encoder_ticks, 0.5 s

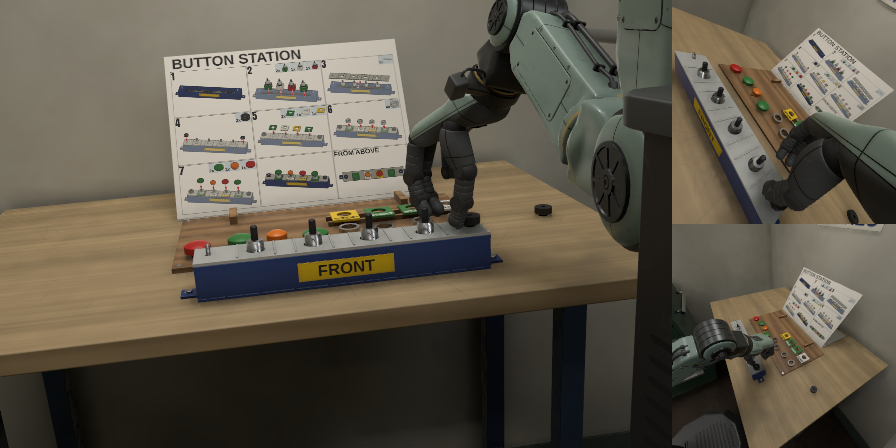R joints 7 -8 121 18 -80 -27, 505 28 63, 0 0 -100, 92 38 0, 38, tips 27 26 149, 30 83 150, 8 82 150, -13 48 80. Torso joints 746. Base. Camera -371 326 331, 94 -16 -29, -19 -98 -7
2129,1959,3425,2250,1137,1737,38,27,26,149,30,83,150,8,82,150,-13,48,80,746,0,0,2048

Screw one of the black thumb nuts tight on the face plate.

2178,1974,3411,2278,1123,1692,29,18,34,148,30,83,150,8,83,150,-13,49,79,746,0,0,2048
